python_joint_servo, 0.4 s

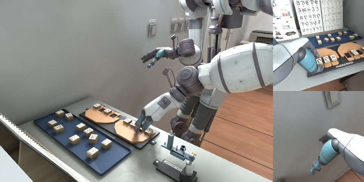R joints -9 12 -54 137 -75 -107 133, 335 -85 145, 82 -3 -58, -4 -100 0, 119, tips 21 -14 152, 30 130 154, 6 130 155. L joints 7 81 -41 123 6 -45 126, 492 412 37, 29 -36 -89, -77 -64 0, 22, tips 22 -28 153, 23 -86 155, 9 -56 78. Torso joints 568. Base. Camera 684 1030 474, -23 -88 -41, -97 23 4
right.servo_j([-0.159, 0.201, -0.935, 2.395, -1.301, -1.870, 2.329])
right.gripper.move(0.119)
right.move_thumb(0.021, -0.014, 0.152)
right.move_index(0.030, 0.130, 0.154)
right.move_middle(0.006, 0.130, 0.155)
left.servo_j([0.124, 1.415, -0.714, 2.151, 0.098, -0.792, 2.192])
left.gripper.move(0.022)
left.move_thumb(0.022, -0.028, 0.153)
left.move_index(0.023, -0.086, 0.155)
left.move_middle(0.009, -0.056, 0.078)
torso.move(0.568)
base.move(0.000, 0.000, 0.000)

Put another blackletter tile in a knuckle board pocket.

left.servo_j([0.134, 1.437, -0.696, 2.175, 0.124, -0.812, 2.203])
left.gripper.move(0.021)
left.move_thumb(0.022, -0.030, 0.153)
left.move_index(0.022, -0.086, 0.155)
left.move_middle(0.009, -0.055, 0.085)
